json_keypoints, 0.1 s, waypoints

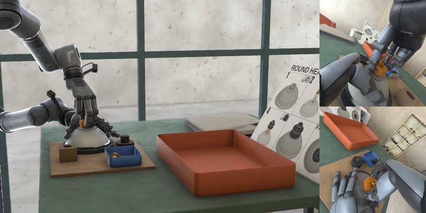R 537 -105 97, 0 0 -100, 38 -93 0, 39, tips 17 17 124, 26 72 125, 6 72 125, -14 43 56. L 537 -104 51, 11 -91 -40, -99 -7 -9, 96, tips 21 16 121, 31 -120 117, 6 -109 123, -22 -144 97. Base. Camera 591 -1480 388, 13 98 -18, 99 -13 -1
{"right": {"points": [537.0, -105.6, 217.2, 526.3, -78.1, 97.3, 548.6, -132.4, 97.2], "thumb": [17.4, 16.8, 123.7], "index": [25.8, 72.4, 124.7], "middle": [5.6, 71.5, 124.9], "ring": [-13.6, 43.0, 56.4]}, "left": {"points": [524.5, 5.4, 99.1, 479.5, -107.9, 45.3, 594.7, -99.2, 55.8], "thumb": [21.0, 16.1, 120.7], "index": [30.5, -119.7, 116.9], "middle": [5.6, -109.2, 123.3], "ring": [-21.9, -144.1, 97.1]}, "base": [0.0, 0.0, 0.000]}

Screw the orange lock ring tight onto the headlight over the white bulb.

{"right": {"points": [538.3, -104.4, 215.9, 529.0, -82.9, 96.0, 546.3, -124.9, 95.8], "thumb": [17.4, 15.8, 123.7], "index": [25.8, 73.4, 124.7], "middle": [5.6, 72.5, 124.9], "ring": [-13.4, 42.0, 57.2]}, "left": {"points": [527.4, 6.0, 94.0, 480.6, -106.4, 39.6, 596.1, -98.5, 47.8], "thumb": [17.5, 6.0, 124.0], "index": [30.7, -119.8, 117.0], "middle": [5.6, -97.0, 125.3], "ring": [-22.2, -143.8, 97.3]}}
